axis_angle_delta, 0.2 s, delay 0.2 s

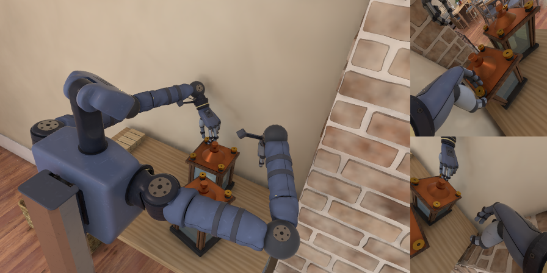R 477 -364 1203, 5 2 -100, 94 34 6, 37, tips 15 21 125, 23 72 125, 6 73 125, -10 40 66, -21 39 59. L 615 -68 1072, -2 -5 -100, 36 93 -5, 33, tips 15 -23 124, 23 -71 125, 6 -71 126, -10 -41 65, -22 -39 59. Base. Camera -450 -606 1994, 71 36 -61, 51 -86 7

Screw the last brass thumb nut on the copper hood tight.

right position: -0.1 -0.2 0.0; rotation: 0.88 -0.42 -0.22 0.1; thumb: 0.0 0.0 0.0; index: 0.0 0.0 0.0; middle: 0.0 0.0 0.0; ring: 0.0 0.0 0.0; little: 0.0 0.0 0.0
left position: 0.0 -0.2 0.0; rotation: 0.01 0.01 1.00 7.5; gripper: 3.3; thumb: 0.0 0.0 0.0; index: 0.0 -0.1 0.0; middle: 0.0 0.1 0.0; ring: 0.0 0.0 0.1; little: 0.0 0.0 0.0
base: 0.0 0.0 0.0
